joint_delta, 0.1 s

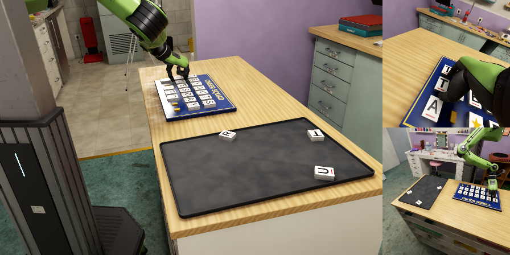R joints -35 51 115 -64 112, 326 -435 911, 26 10 -96, 34 -94 -1, 23, tips 16 20 124, 15 72 125, 6 45 63, -10 43 56. Torso joints 850. Base. Camera -881 -681 1344, 86 15 -48, 14 -99 -7

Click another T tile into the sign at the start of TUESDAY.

R500500500500500503t500498500i500502500m500499501r500500500 B500500500
